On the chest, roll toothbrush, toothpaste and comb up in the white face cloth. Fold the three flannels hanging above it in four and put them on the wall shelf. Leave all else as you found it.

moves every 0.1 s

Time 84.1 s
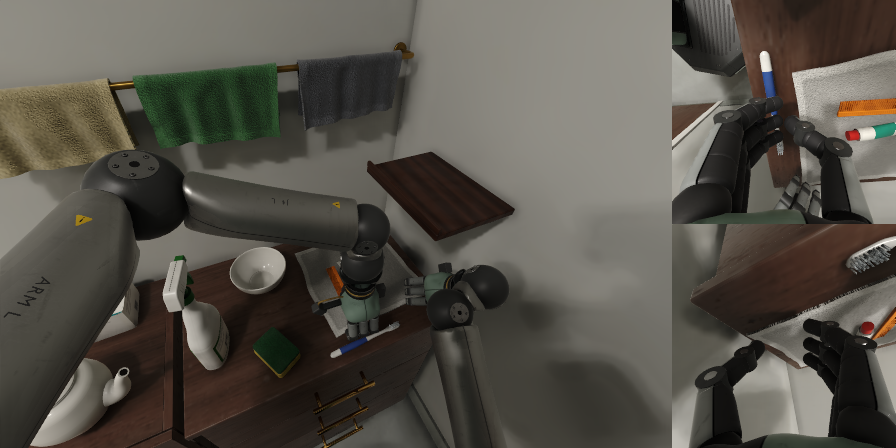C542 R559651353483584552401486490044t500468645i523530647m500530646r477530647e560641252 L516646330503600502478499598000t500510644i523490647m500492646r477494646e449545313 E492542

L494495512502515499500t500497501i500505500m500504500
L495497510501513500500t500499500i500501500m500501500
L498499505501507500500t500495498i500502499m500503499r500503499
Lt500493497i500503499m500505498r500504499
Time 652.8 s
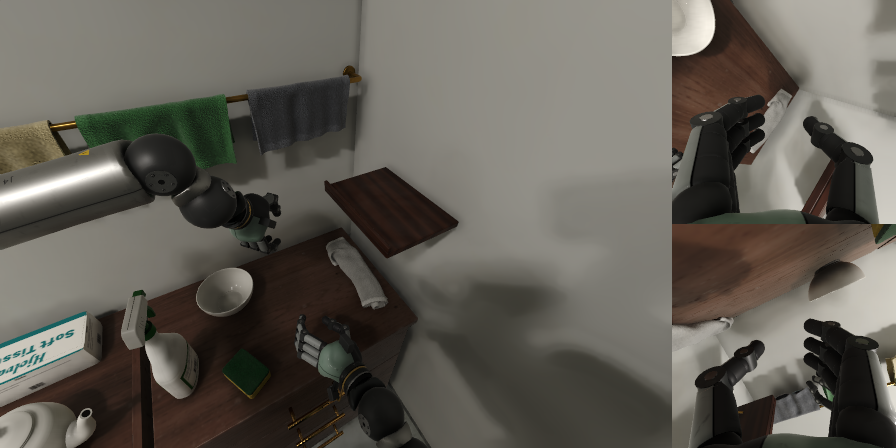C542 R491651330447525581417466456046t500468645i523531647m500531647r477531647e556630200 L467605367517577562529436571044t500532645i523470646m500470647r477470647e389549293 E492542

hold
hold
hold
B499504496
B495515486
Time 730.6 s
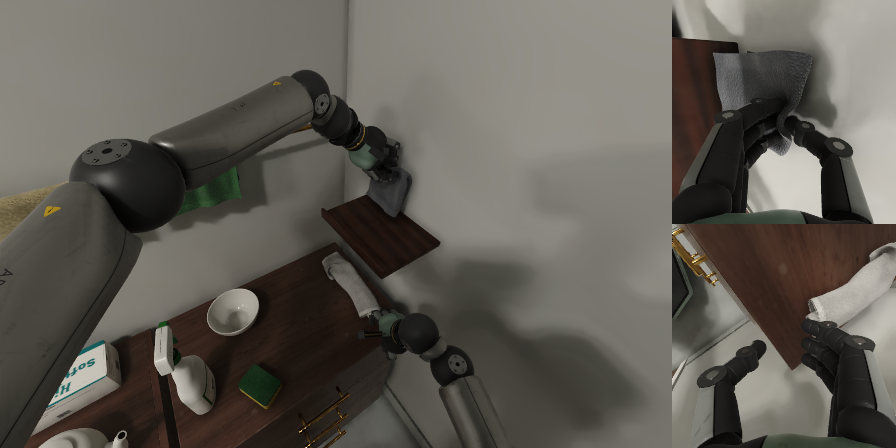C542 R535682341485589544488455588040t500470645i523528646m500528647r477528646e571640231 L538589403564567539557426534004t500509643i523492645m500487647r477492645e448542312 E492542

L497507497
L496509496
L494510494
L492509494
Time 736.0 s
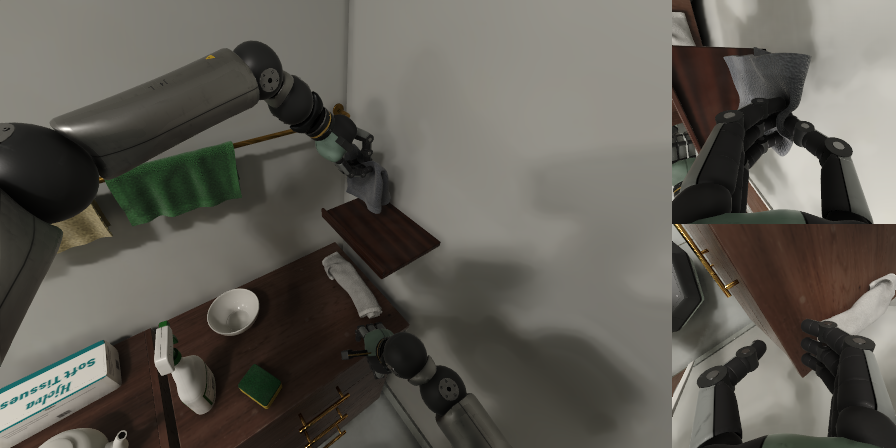C542 R525679328483589543485455588040t500470645i523528646m500528647r477528646e583637228 L520580394562569537560428535004t500509643i523492645m500487647r477493644e428537310 E492542

hold
hold
hold
hold
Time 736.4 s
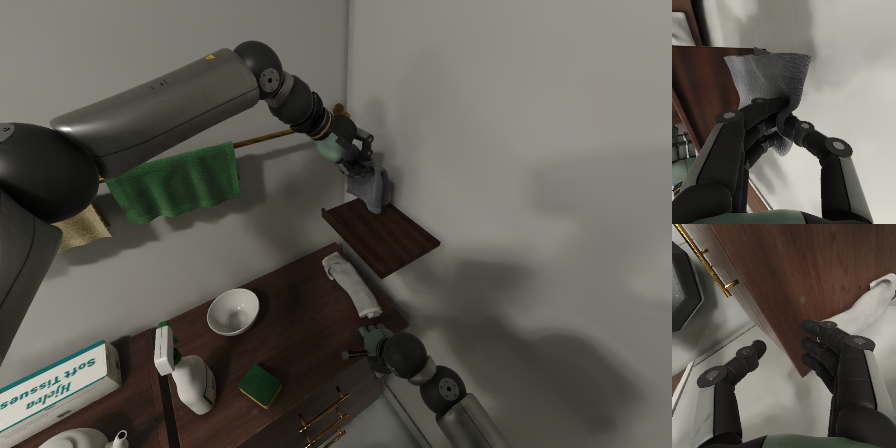C542 R525679328483589543485455588040t500470645i523528646m500528647r477528646e583637228 L520580394562569537560428535004t500509643i523492645m500487647r477493645e428537310 E492542

hold
hold
hold
hold
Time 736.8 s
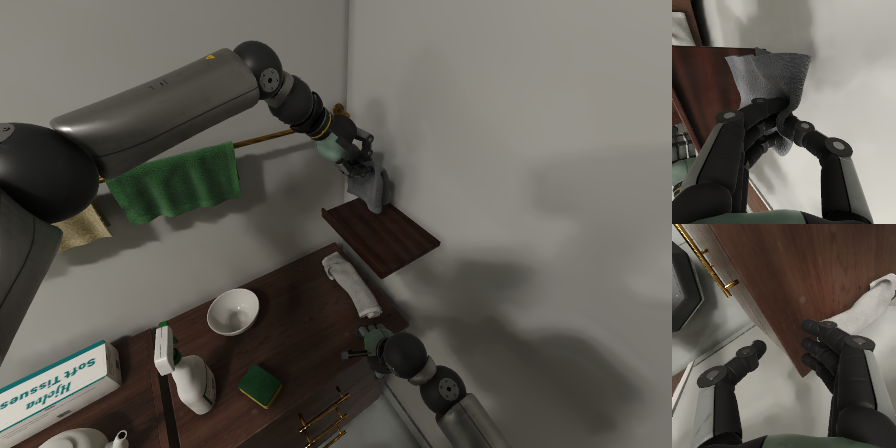C542 R525679328483589543485455588040t500470645i523528646m500528647r477528646e583637228 L520580394562569537560428535004t500509643i523492645m500487647r477493645e428537310 E492542

hold
hold
hold
L498499498500499500500 B500500499
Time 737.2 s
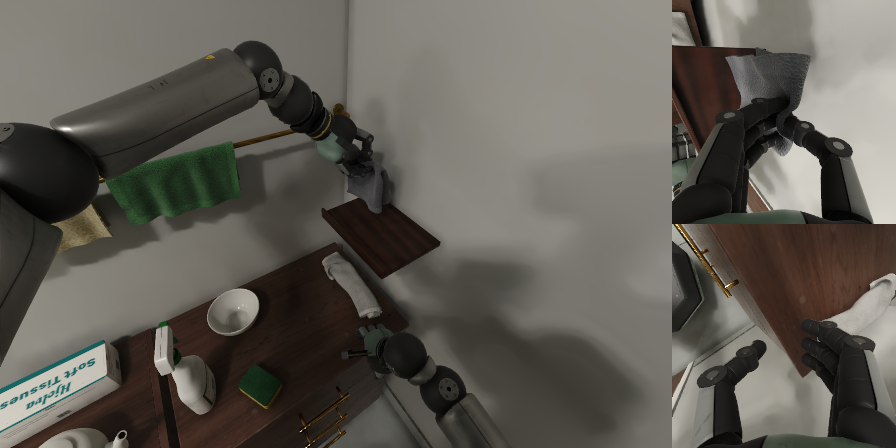C542 R525679328483589543485455588040t500470645i523528646m500528647r477528646e583637228 L520580394562569537560428536004t500509643i523492645m500487647r477493644e428537310 E492542

L495499499 B500500497
L492499499500499500500 B500500495
L490499499500498500500 B500500492
L488499499 B500500490
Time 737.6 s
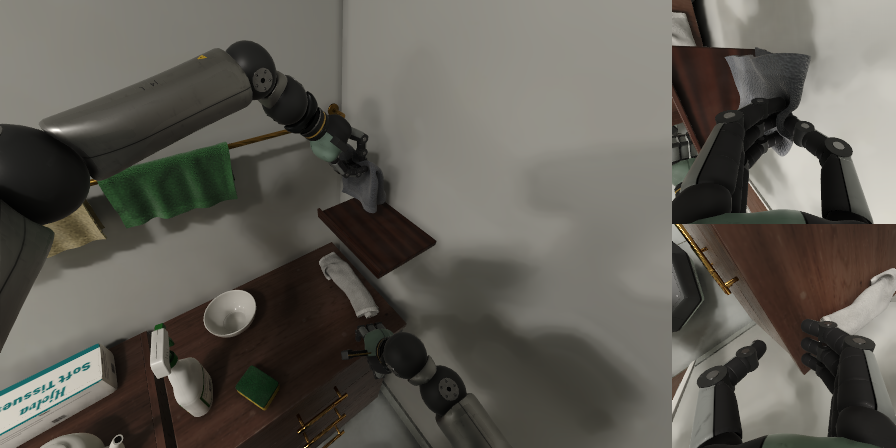C542 R525679328483589543485455588040t500470645i523528646m500528647r477528646e583637228 L517579394561570538559428537004t500509643i523492645m500487647r477493645e425537309 E492542

L485499499500498500500 B500500489
L483499498500497500500 B500500487
L481499498500497500500 B500500485
L479499499500497500500 B500500483
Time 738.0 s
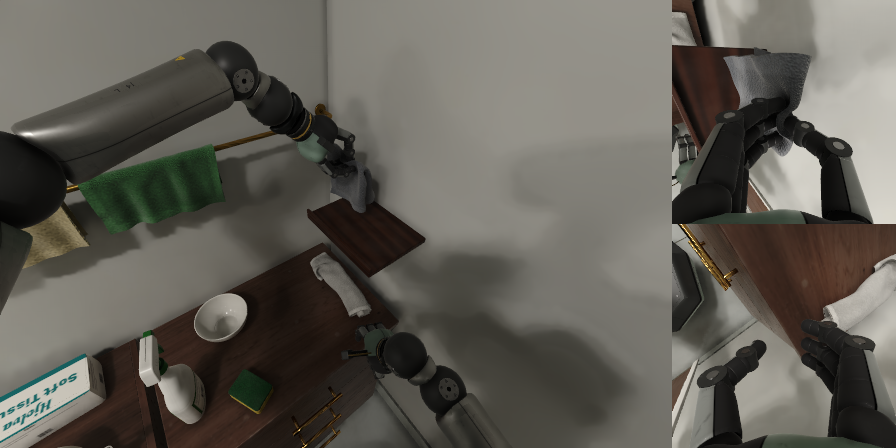C542 R525679328483589543485455588040t500470645i523528646m500528647r477528646e583637229 L509579395559570541557428539004t500509643i523492645m500487647r477493645e419537307 E492542

L477499499500496499500 B500500482
L476499498500496499500 B500500480
L474499498501496500500 B500500479
L473498497501496500500 B500500478
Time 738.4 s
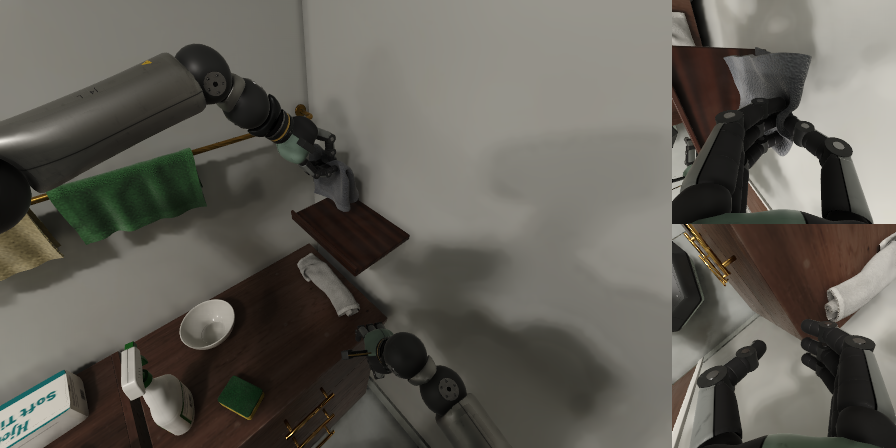C542 R525679328483589543485455588040t500470645i523528646m500528647r477528646e583637229 L498580395557569545555428542004t500509643i523492645m500487647r477493645e411538304 E492542

L472499496500496500500 B500500477
L472499496500495500500 B500500477
L472499496500495500500 B500500477
L472499496500496500500 B500500477
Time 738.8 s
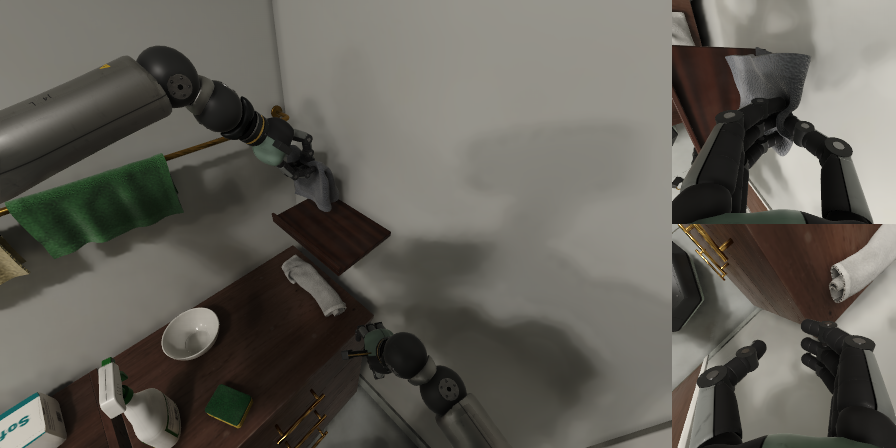C542 R525679328483589543485455588040t500470645i523528646m500528647r477528646e583637229 L486579394554569548551428546004t500509643i523492645m500487647r477493645e402539300 E492542

L472499495500496500500 B500500477
R500500499 L472499494500495500500 B500500477
L474499494500495500500 B500500477
L475499494500496500500 B500500478
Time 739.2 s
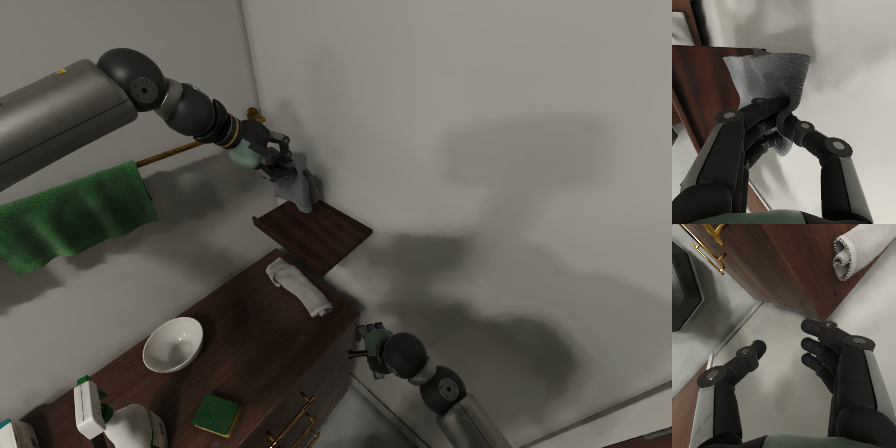C542 R525679328483589543485455588040t500470645i523528646m500528647r477528646e584637229 L473579392550569552548428550004t500509643i523492645m500487647r477493645e393540295 E492542

L476499494500496500500 B500500479
L477499494500496500500 B500500480
L479499493500497500500 B500500482
L480499493500497500500 B500500483
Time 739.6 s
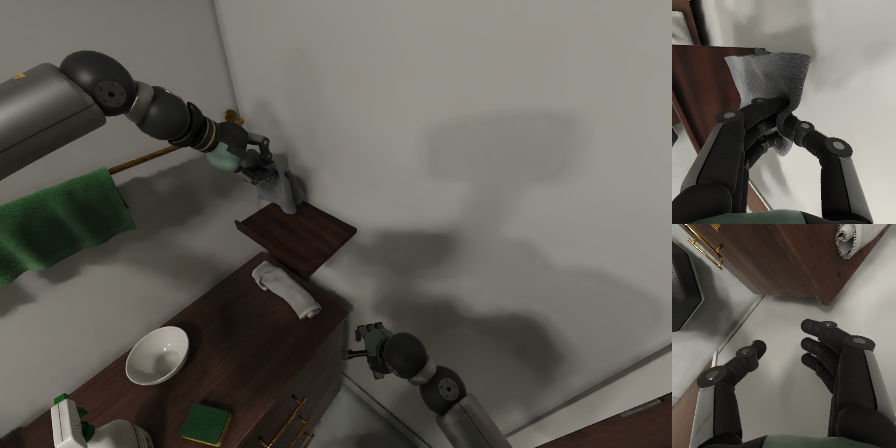C542 R525679328483589543485455588040t500470645i523528646m500528647r477528646e584637229 L463579390547569555545428552004t500509643i523492645m500487647r477493645e387541290 E492542

L482499493500497500500e490497490 B500500484
L484499494500497500500e492497492 B500500486
L487499495500497500500 B500500488
L490500496 B500500490
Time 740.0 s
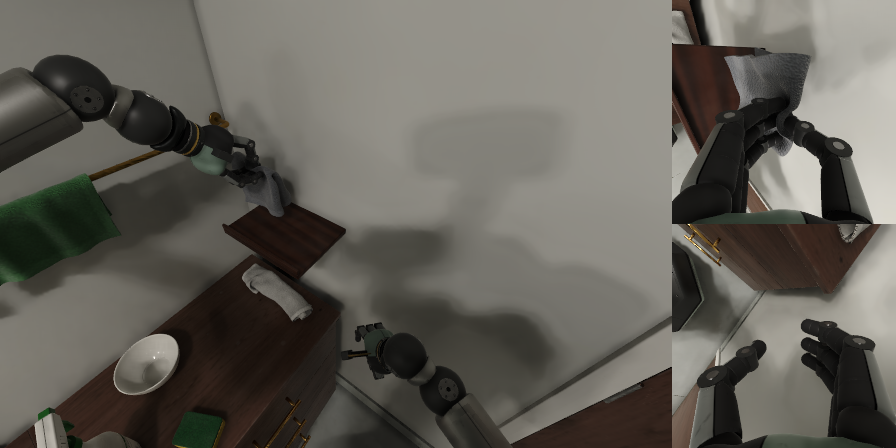C542 R525680328483589543485455588040t500470645i523528646m500528647r477528646e584637228 L457580388545569557543428554004t500509643i523492645m500487647r477493645e383541286 E492542

L492499496500499500500 B500500492
L494498497500499500500 B500500494
L496499497 B500500496
hold
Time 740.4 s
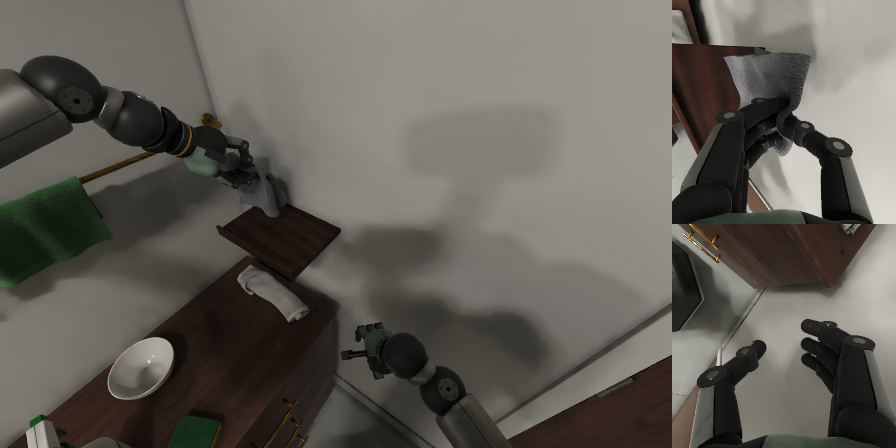C542 R525680328484589543485455588040t500470645i523528646m500528647r477528646e584637228 L454580387544569557542428555004t500509643i523492645m500487647r477493645e381541284 E492542

hold
hold
hold
hold
hold
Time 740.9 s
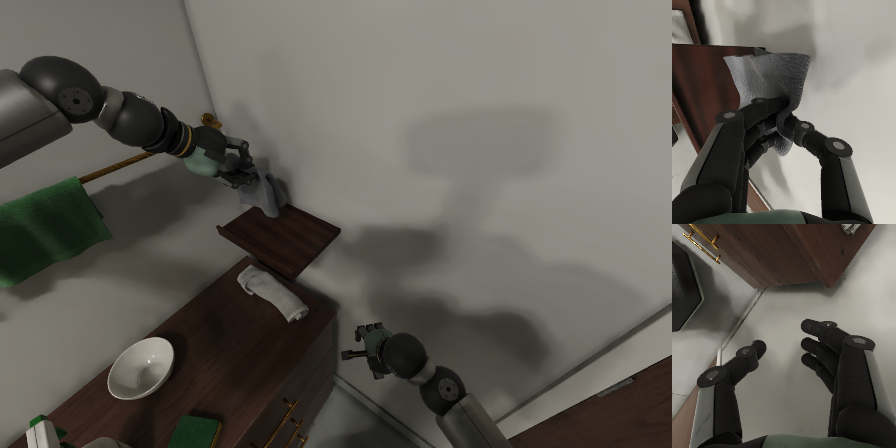C542 R525680328484589543485455588040t500470645i523528646m500528647r477528646e584637228 L454580387544569557542428555004t500509643i523492645m500487647r477493645e381542284 E492542

hold
hold
L499499500498497500500
L498498501496494500500
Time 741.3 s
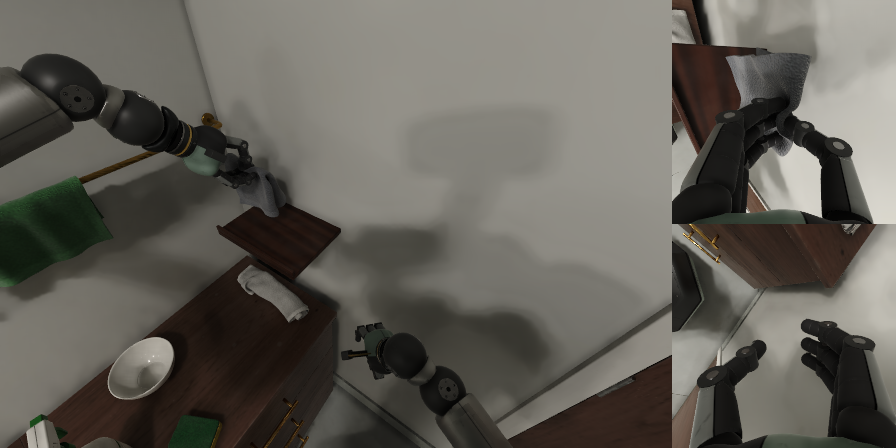C542 R525680328484589543485455588040t500470645i523528646m500528647r477528646e584637229 L453580387542570557540429558004t500509643i523492645m500487647r477493645e382541285 E492542

L497498502495491500500
L496498504493488500500
L495498505492487500500
L495498505493487500500m500508497
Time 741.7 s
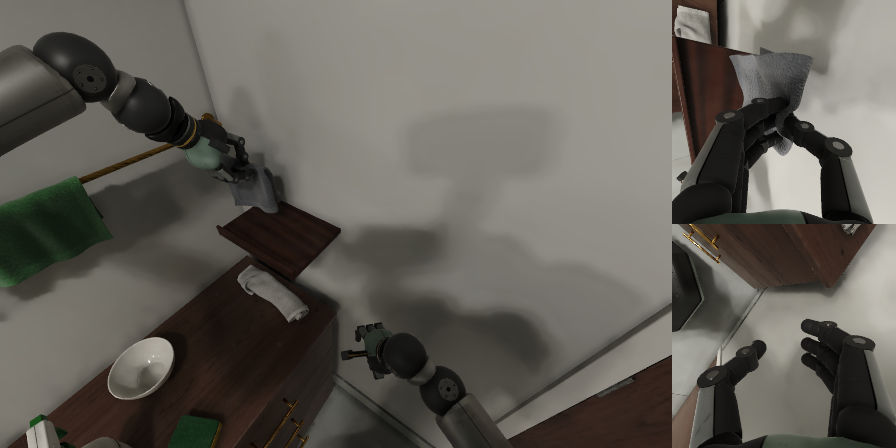C542 R525680328484589543485455588040t500470645i523528646m500528647r477528646e584637228 L451580390533576556529436571004t500508643i523492645m500487647r477493645e386538288 E492542

L493499505494486500500
L493499506494485500500
L493498506495485500500
L493498507496485500500
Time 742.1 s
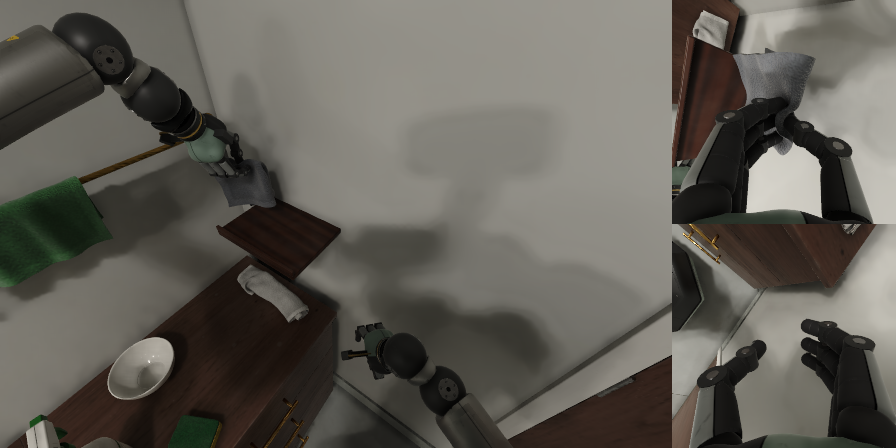C542 R525680328484589543485455588040t500470645i523528646m500528647r477528646e584637228 L447580393521581555512442581004t500508643i523492645m500487647r477493645e392535293 E492542

L493498507497485499500
L493499507498484499500
L493500507500484500500r500501500
L493500507501484500500t500494498
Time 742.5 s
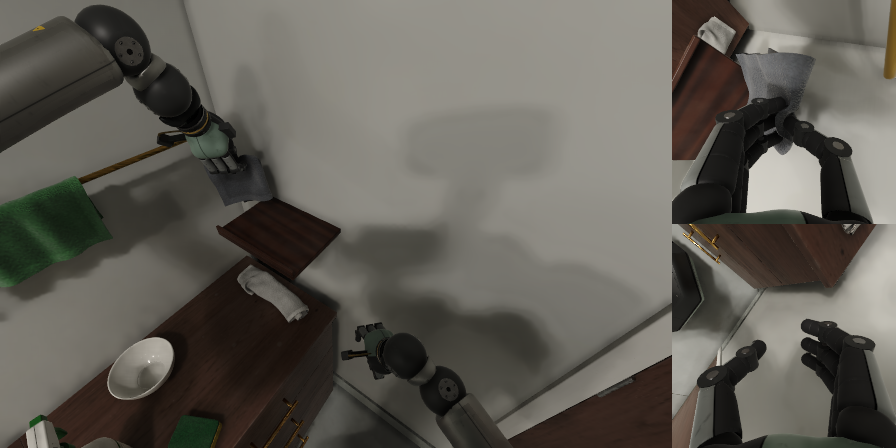C542 R525680328484589543485455588040t500470645i523528646m500528647r477528646e584637228 L443580396509582556491444583003t500508643i523493645m500487647r477493645e397533296 E492542

L493500508501484500500
L493501509501484500500
L493502510501485500500e517492508
L493503510501485499500t500495498e517490507
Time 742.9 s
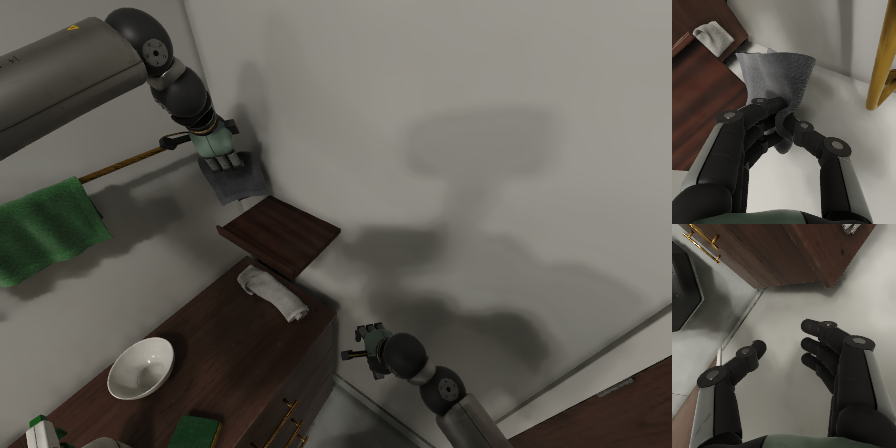C542 R525680328484589543485455588040t500470645i523528646m500528647r477528646e584637228 L440582401496582557472444578003t500508643i523493645m500487647r477493645e403531299 E492542

L493502510502484499500t500496499i500501500m500507498r500500501e517495507
L492503510503484499500t500497499
L493503510503485499500i500501500
L493504510503486499500t500498499i500499500m500506498
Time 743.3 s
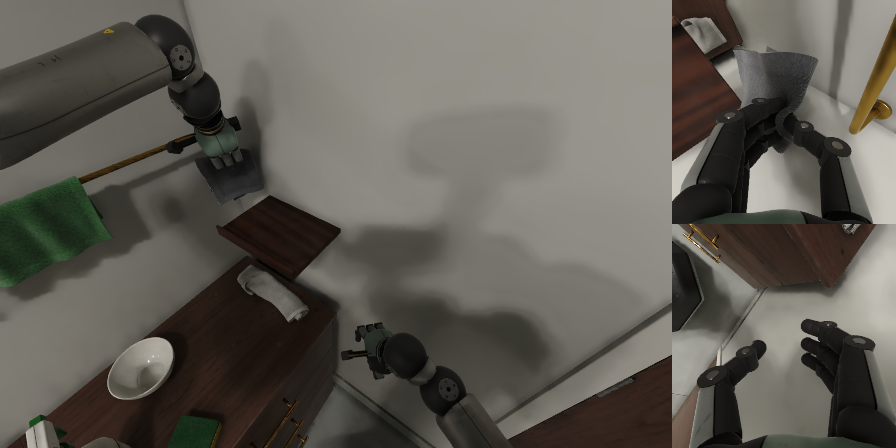C542 R525680328484589543485455588040t500470645i523528646m500528647r477528646e584637228 L437583406485580558455443569004t500508644i523493646m500487648r477492646e410530302 E492542

L495503508503488499500t500499500r500499500
L497502505503492499500t500500501
L498500501502496500500m500505498
Li500499500m500504499r500499500
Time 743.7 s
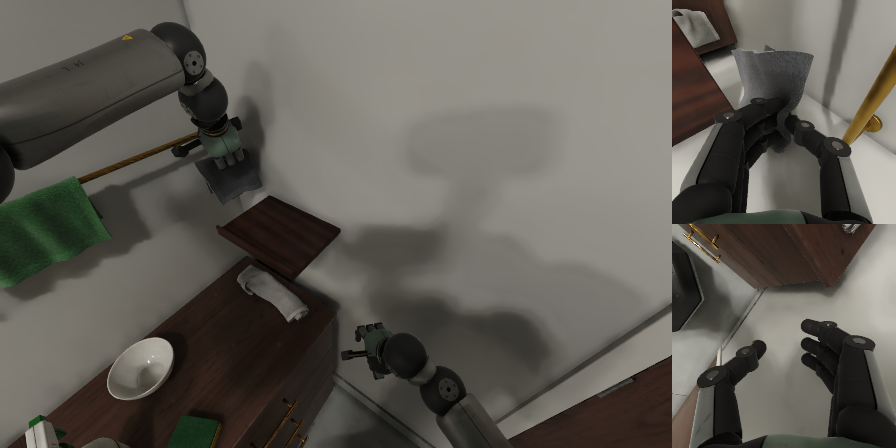C542 R525680328483589543485455588040t500470645i523528646m500528647r477528646e584637228 L435585408478579558446441560005t500510645i523491646m500487647r477491646e413531304 E492542

Lt500499500
hold
hold
Lt500500499
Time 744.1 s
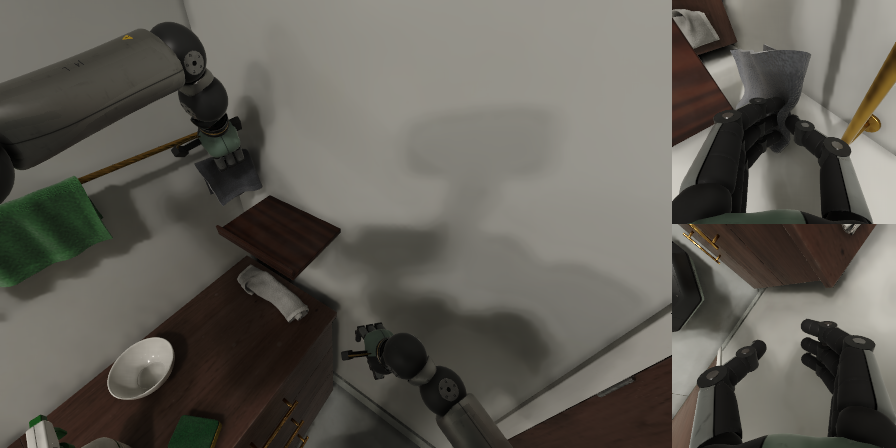C542 R525680328484589543485455588040t500470645i523528646m500528647r477528646e584637228 L435584409478579558446441560005t500510645i523490646m500488648r477491646e413531304 E492542

L501499499i500500501
L502499499
Lt500499500
hold
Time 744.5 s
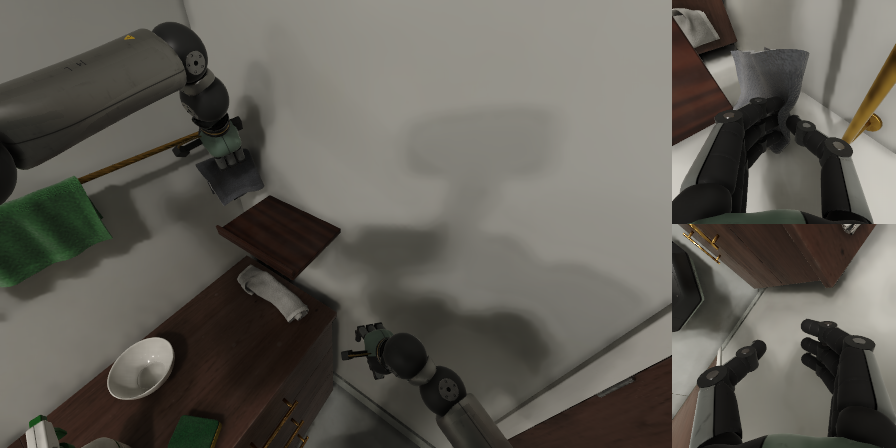C542 R525680328484589543485455588040t500470645i523528646m500528647r477528646e584637228 L435584409478579558446441560005t500511645i523490647m500488647r477491646e414531304 E492542

hold
hold
hold
hold
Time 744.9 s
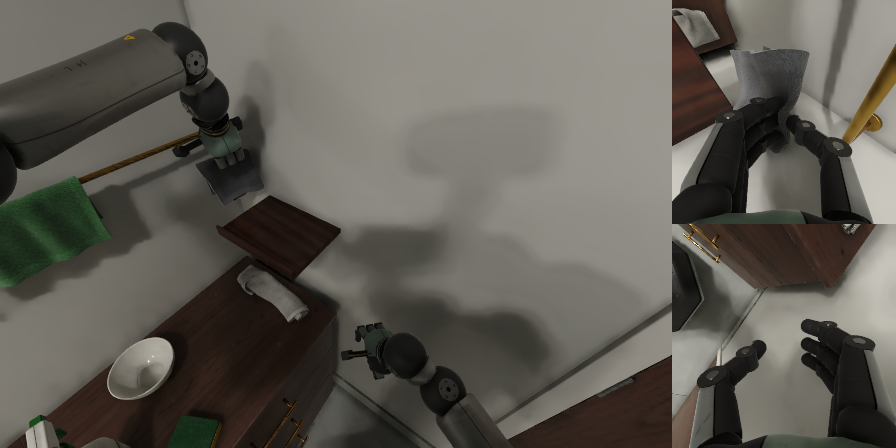C542 R525680328484589543485455588040t500470645i523528646m500528647r477528646e584637228 L435584409478579558446441560005t500511645i523490647m500488647r477491646e414531304 E492542

hold
hold
hold
hold
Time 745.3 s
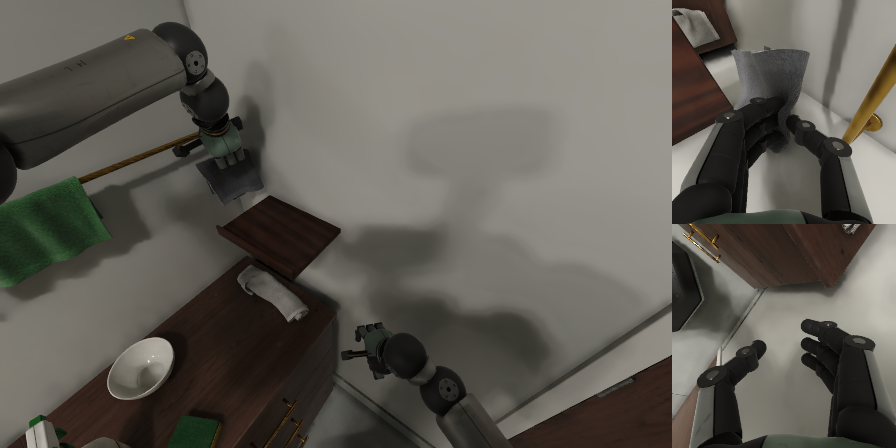C542 R525680328484589543485455588040t500470645i523528646m500528647r477528646e584637228 L435584409478579558446441560005t500511645i523490647m500488647r477491646e414531304 E492542

hold
hold
hold
hold
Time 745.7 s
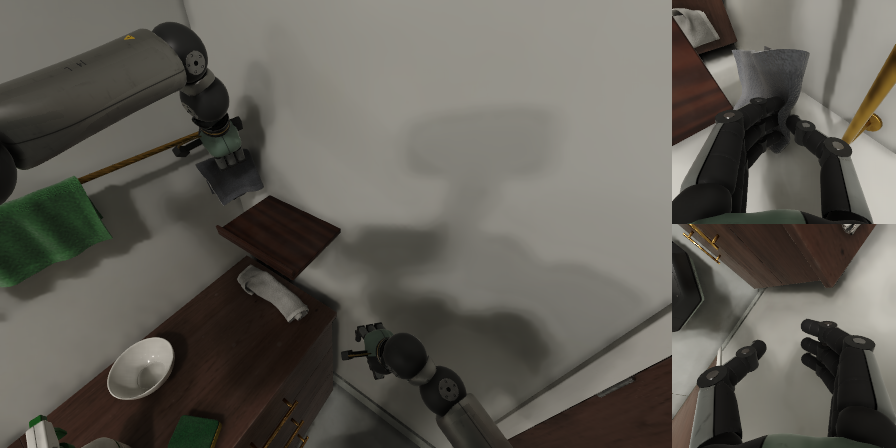C542 R525680328484589543485455588040t500470645i523528646m500528647r477528646e584637228 L435584409478579558446441560005t500511645i523490647m500488647r477491646e414531304 E492542

hold
L497501498
L494504496
L491508495
L490511494500500499500
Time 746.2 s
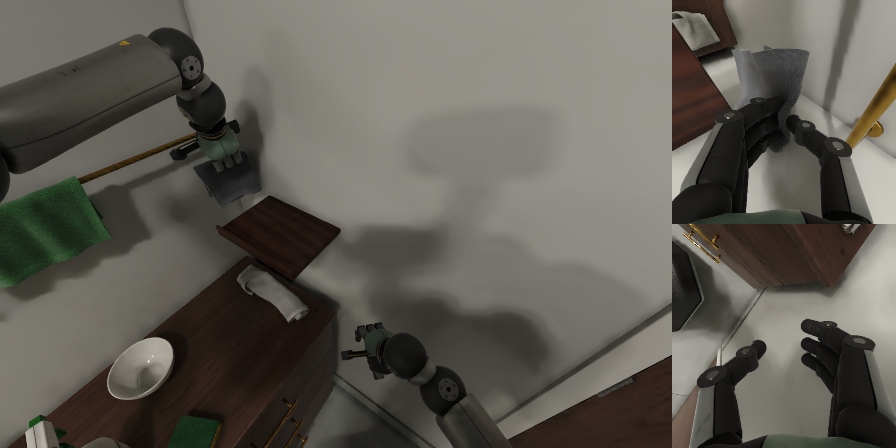C542 R525680328483589543485455588040t500470645i523528646m500528647r477528646e584637228 L433587408478578558446441560005t500511645i523490647m500488647r477491646e411532303 E492542

L492513495
L494515496
L498516497
L500516499500499501500
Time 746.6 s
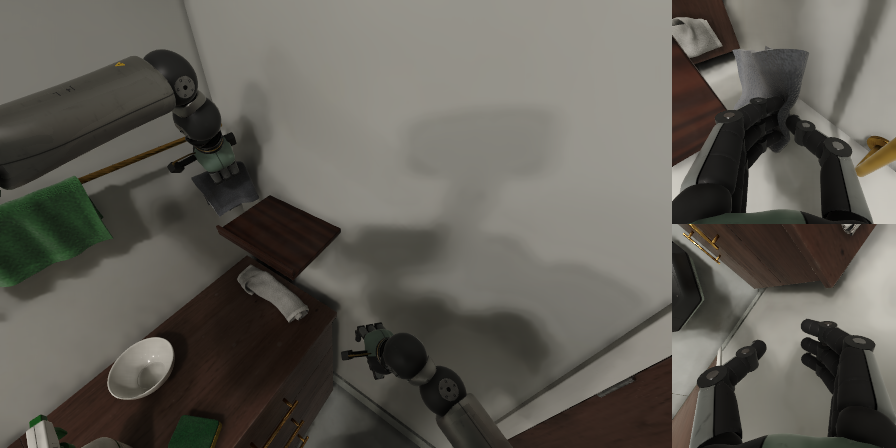C542 R525680328484589543485455588040t500470645i523528646m500528647r477528646e584637228 L430593407479579558446441560005t500511645i523490647m500488647r477491646e407536303 E492542

L500517499
L501517499499499500500
L500516498499498500500
L501516498
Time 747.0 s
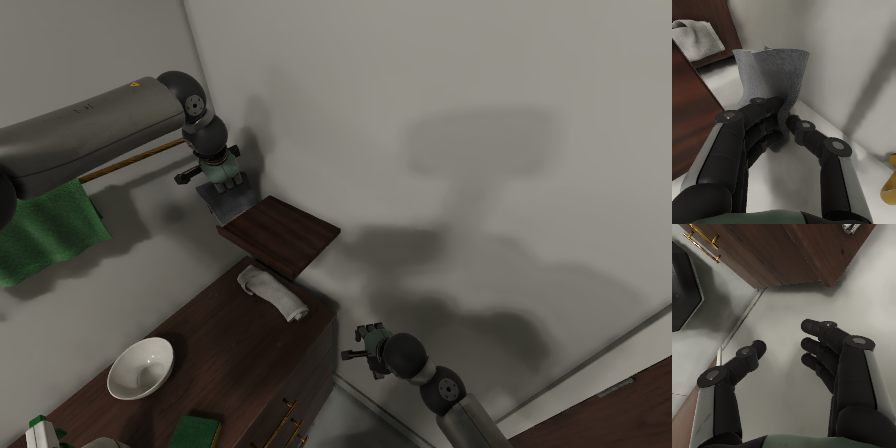C542 R525680328484589543485455588040t500470645i523528646m500528647r477528646e584637228 L430601407477579556445442560005t500511645i523490647m500488647r477491646e408540304 E492542

L505514496500499501500
L509511492500498501500
L512509490
L514506489500499500500
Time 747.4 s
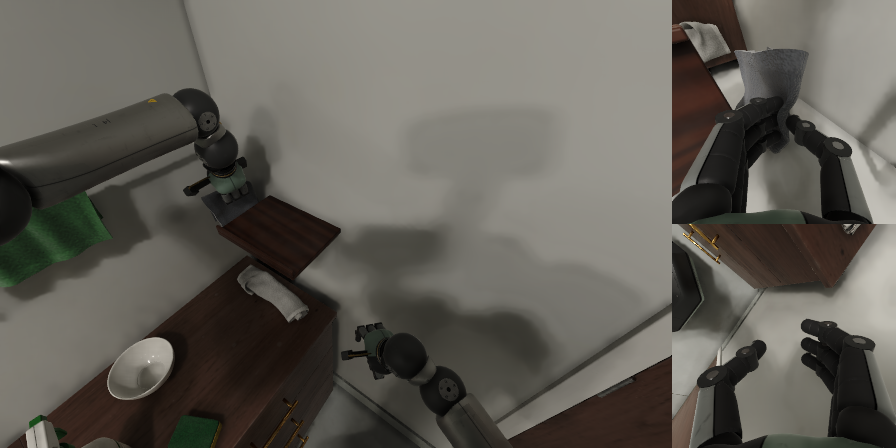C542 R525680328484589543485455588040t500470645i523528646m500528647r477528646e584637228 L433607404475579556445441559005t500511645i523490647m500488647r477491646e409542305 E492542

L514504489499499500500
L514503489499498501500
L515502489e510497504
L515501489500498500500e510493503
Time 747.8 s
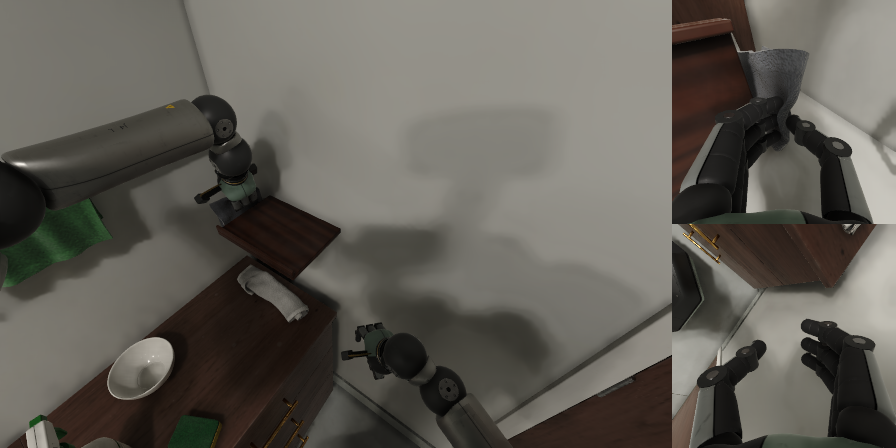C542 R525680328484589543485455588040t500470645i523528646m500528647r477528646e584637228 L440609400473579554444441558005t500511645i523490647m500488647r477491646e412542306 E492542

L514500489500498500500e511490503
L514501488499498501500e512490502
L515501488e513488502
L515501488499499500500e513488502
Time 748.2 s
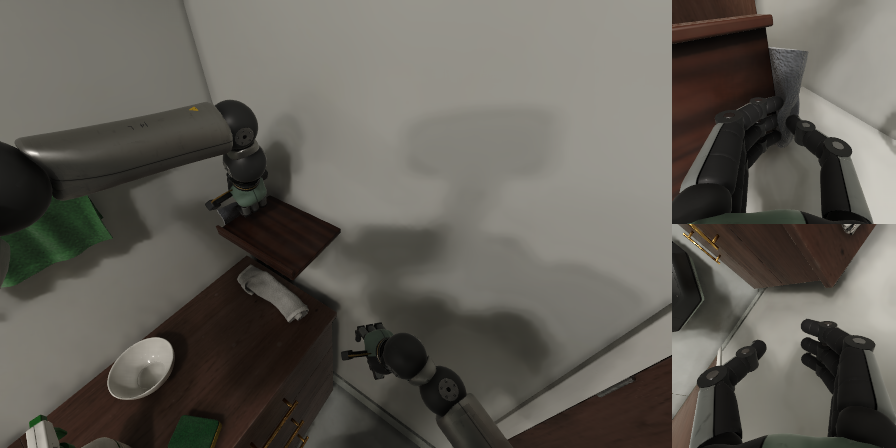C542 R525680328484589543485455588040t500470645i523528646m500528647r477528646e584637228 L446610396471580553443441557005t500511645i523490647m500488647r477491646e417537307 E492542

L514500489499498500500e514489502
L514500488e514489502
L514500488500498500500e514488501
L514501488e515488501
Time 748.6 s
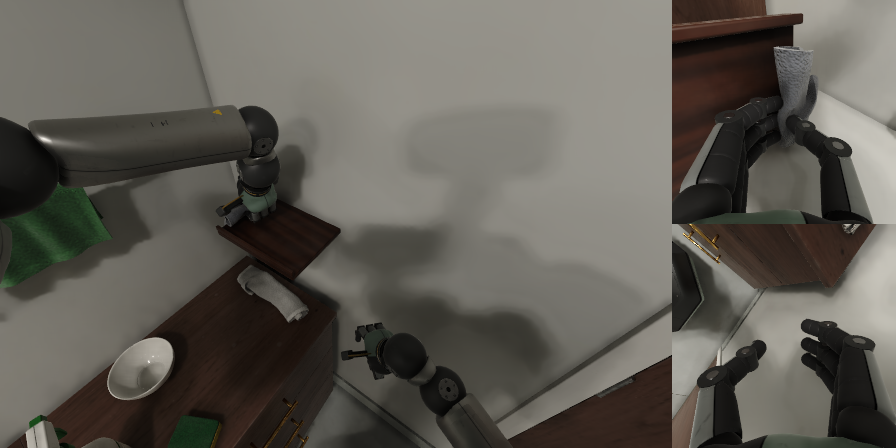C542 R525680328483589543485455588040t500470645i523528646m500528647r477528646e584637228 L452610391470580552441441556005t500511645i523490647m500488647r477491646e422532307 E492542

L514500489499499500500e517488501
L514500489499499500500e516488500
L514500489499498500500e517489500
L513500489e517490500
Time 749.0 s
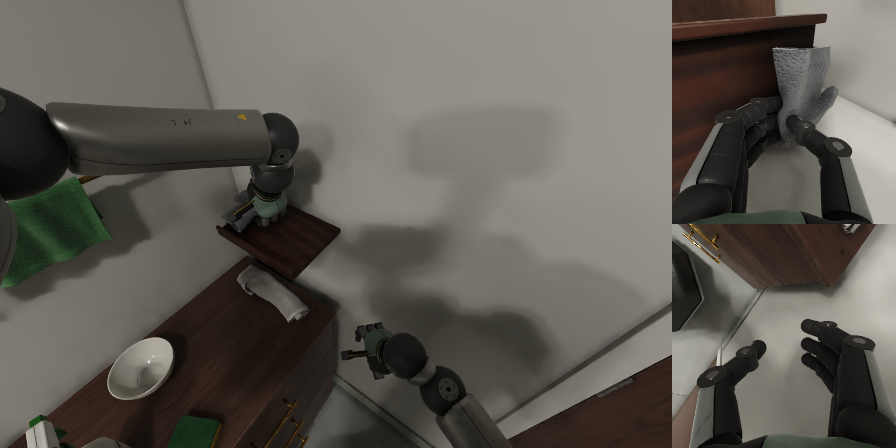C542 R525680328483589543485455588040t500470645i523528646m500528647r477528646e584637228 L459611387469580550440442555005t500511645i523490647m500488647r477491646e429526307 E492542

L510500491499499500500e513492499
L507499493e509494499
L504499495e505497500
Le502500500
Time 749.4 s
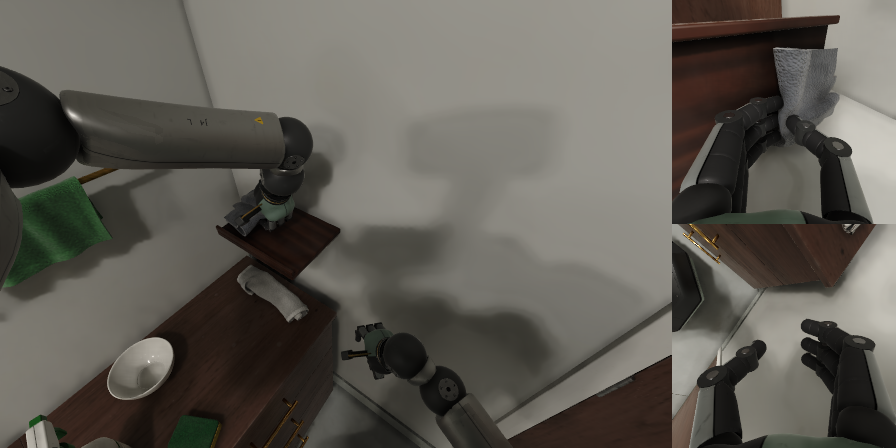C542 R525680328483589543485455588040t500470645i523528646m500528647r477528646e584637228 L462611384468581549440442555005t500511645i523490647m500488647r477491646e433523307 E492542

hold
hold
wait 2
L499499499
hold
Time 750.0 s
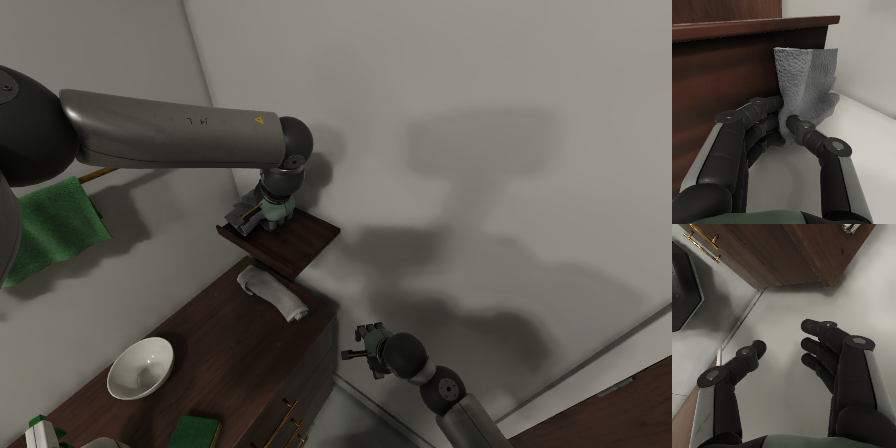C542 R525680328483589543485455588040t500470645i523528646m500528647r477528646e584637228 L462611384468581549440442555005t500511645i523490647m500488647r477491646e433523307 E492542

hold
L499499498
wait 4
L503500497
L506500495500499499500
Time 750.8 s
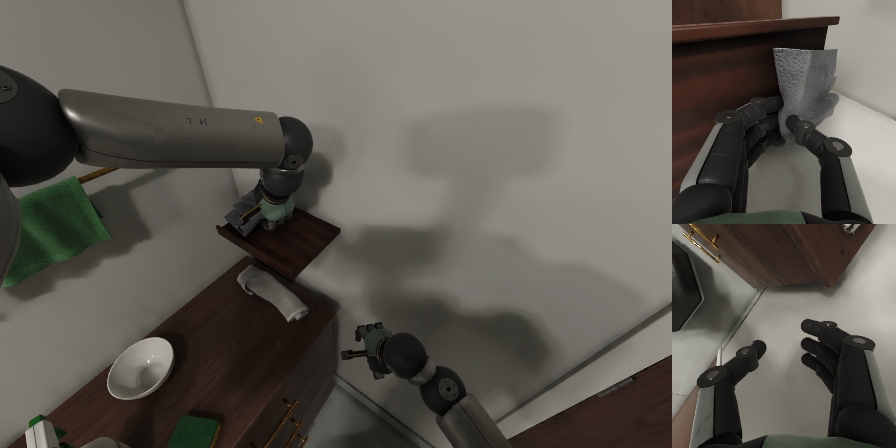C542 R525680328483589543485455588040t500470645i523528646m500528647r477528646e584637228 L463611384468581549440442555005t500511645i523490647m500488647r477491646e433523307 E492542

L510500492
L513501490500499500500
L514501490499498500500e517497501
L515501490499498500500e520492499
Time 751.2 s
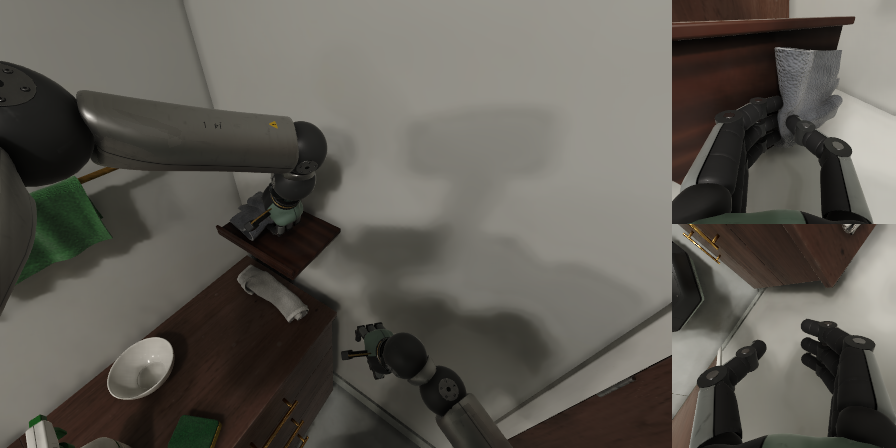C542 R525680328484589543485455588040t500470645i523528646m500528647r477528646e584637228 L468612380468582548438443555005t500511645i523490647m500488647r477491646e438523307 E492542

L515501489499498500500e518495499
L514501489e515499500
L513501490499498500500e516497499
L513501489e519495498
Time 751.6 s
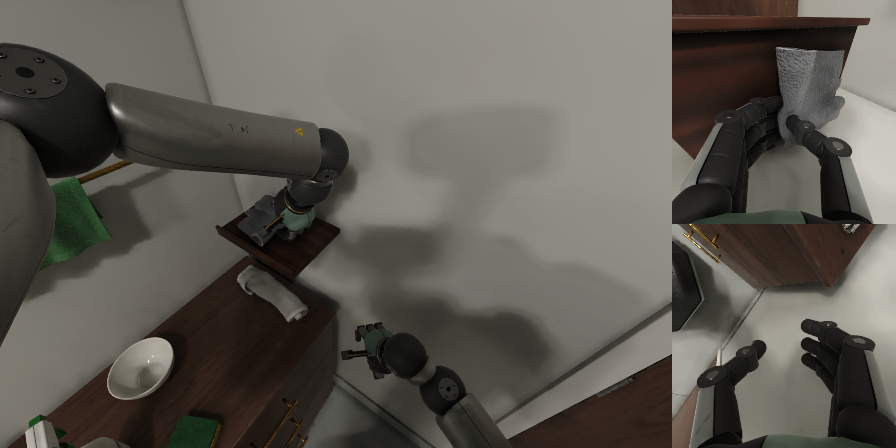C542 R525680328483589543485455588040t500470645i523528646m500528647r477528646e584637228 L475613376466582546437444554005t500511645i523490647m500488647r477491646e445520306 E492542

L514501489499498500500e517497498
L515501489e516500499
L515501489499498500500e518499498
L513502489499498500500e520497497
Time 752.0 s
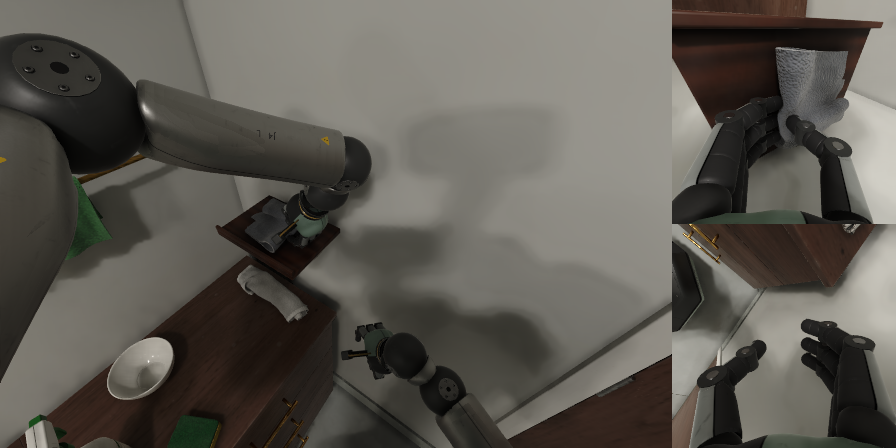C542 R525680328483589543485455588040t500470645i523528646m500528647r477528646e583637228 L481613372465583544436445553005t500511645i523490647m500488647r477491646e452519305 E492542

L513502489499498500500e518498497
L513502490
L511501492499499500500
L507500494
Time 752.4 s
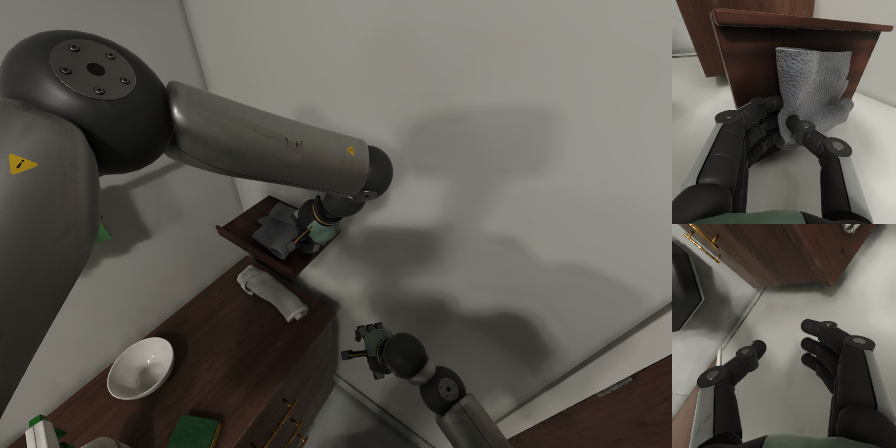C542 R525680328483589543485455588040t500470645i523528646m500528647r477528646e583637228 L487615368464583542435445552005t500511645i523490647m500488647r477491646e459519304 E492542

L503500496500499500500
hold
hold
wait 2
L501499497
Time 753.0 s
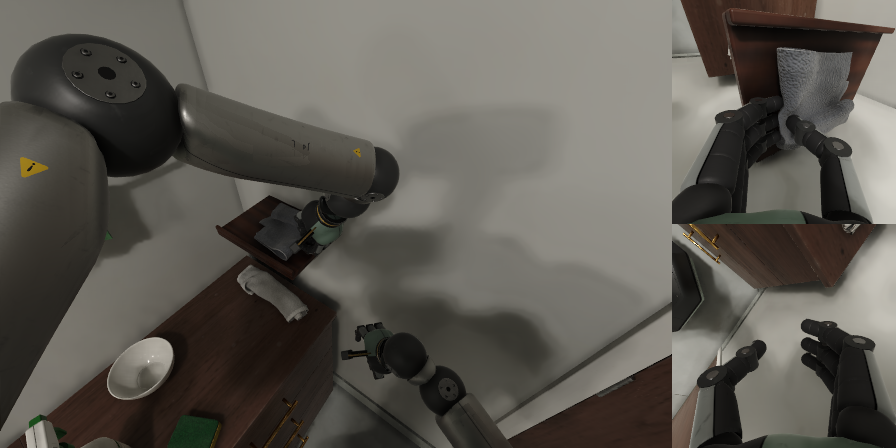C542 R525680328483589543485455588040t500470645i523528646m500528647r477528646e583637228 L488615367463583542434445552005t500511645i523490647m500488647r477491646e460519304 E492542

L504498495501501499500
L505498494
L504498495
L502498497
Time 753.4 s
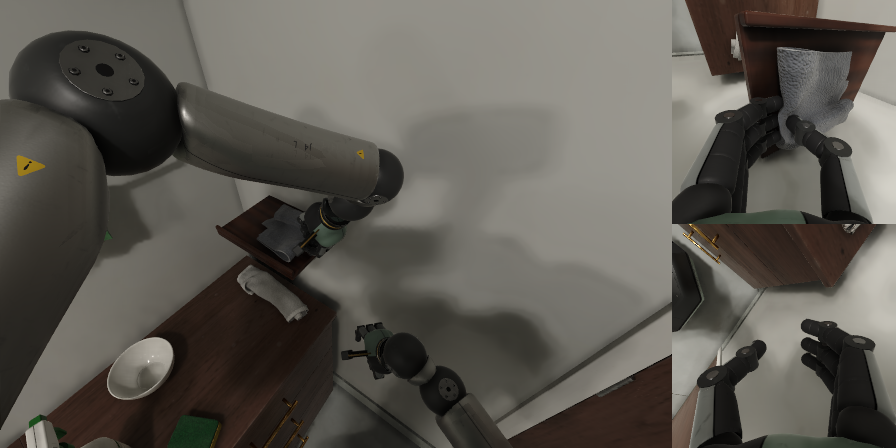C542 R525680328483589543485455588040t500470645i523528646m500528647r477528646e583637228 L490615366464583543434445552005t500511645i523490647m500488647r477491646e460519304 E492542

hold
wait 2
L499499498
Lt500500499i500499499m500501499r500498500
Lt500506500i500494500m500496500r500493501
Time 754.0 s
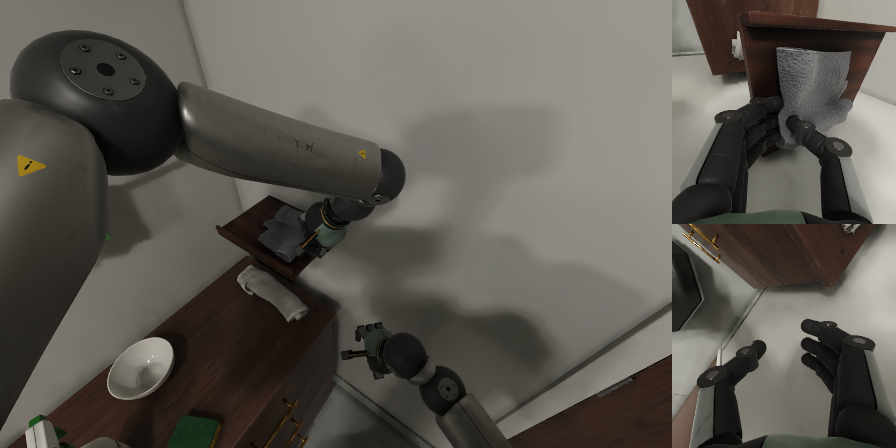C542 R525680328483589543485455588040t500470645i523528646m500528647r477528646e583637228 L491614366464583543434445552006t500512645i523490646m500488647r477490646e460518304 E492542

Lt500512500i500488500m500490499r500488501
Lt500513500i500487500m500489499r500487500
Li500491500r500491500
Lm500495500
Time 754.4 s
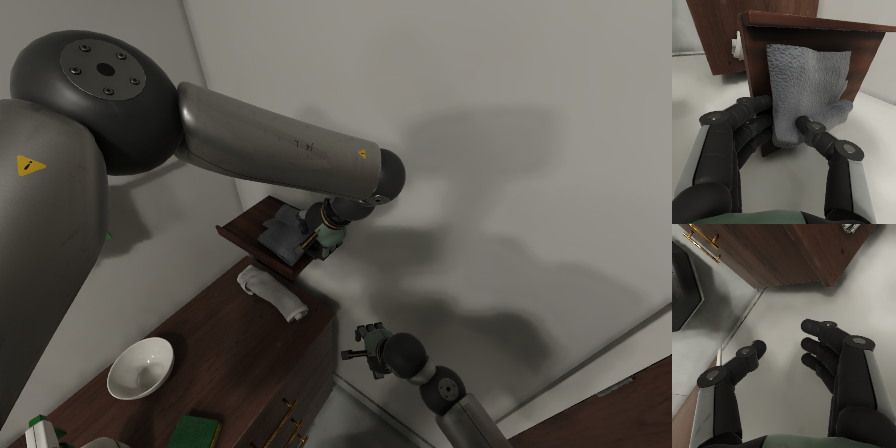C542 R525680328483589543485455588040t500470645i523528646m500528647r477528646e583637228 L491614366464583543434445552028t500524645i523477647m500478646r477477647e460518304 E492542

hold
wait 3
L500498498
L501496497501501499500
L503492495501501498500
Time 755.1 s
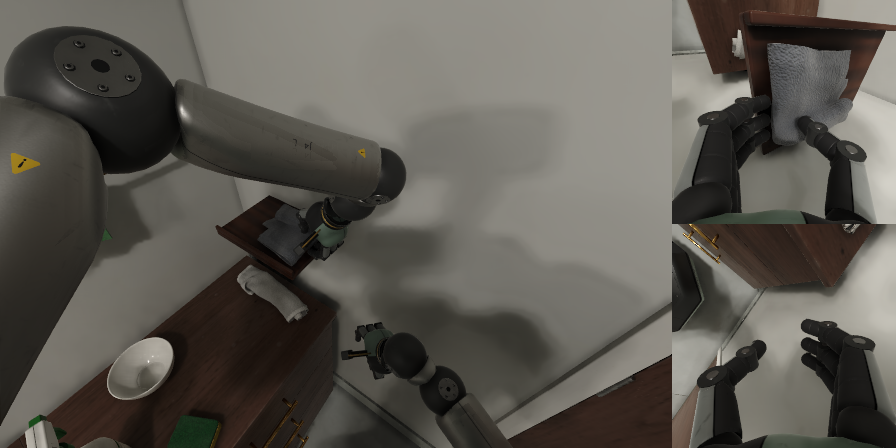C542 R525680328483589543485455588040t500470645i523528646m500528647r477528646e583637228 L491613365466583543434446552031t500525645i523476647m500476646r477476647e460518304 E492542

L504489493501501498500e498489495
L502486493501502497500e498483492
L499483494501503496500e491480491
L497480494500504496500
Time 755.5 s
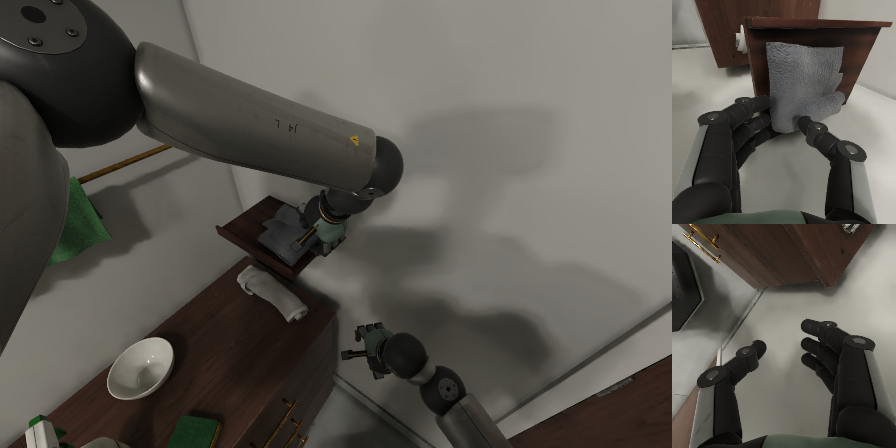C542 R525680329483589543485455588040t500470645i523528646m500528647r477528646e583637229 L492607363471584546434448554031t500525645i523476647m500476646r477476647e457511301 E492542

L495480494500504495500
L495482495500504495500
L496484495499504496500
L497487495499504497500
